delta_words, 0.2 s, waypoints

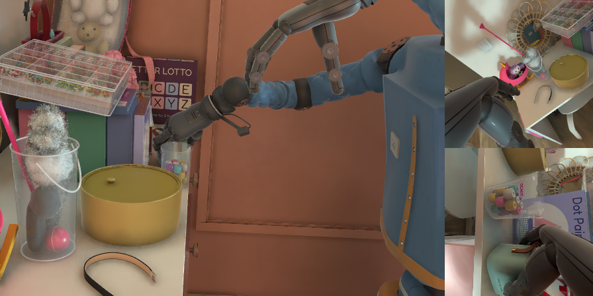R -90 468 1334, -37 77 52, -79 4 -61, 57, tips 16 9 123, 27 84 125, 6 81 124, -13 40 61. L 114 159 762, 0 100 0, 100 0 4, 96, tips 17 13 122, 29 -106 123, 6 -107 125, -18 -107 121. Camera 515, 2 33 95, 100 -7 0

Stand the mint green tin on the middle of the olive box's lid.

R right 1 up 16 tipaway 0 close 15t502522498i499487499m500491498r500501497 L right 0 tipaway 0
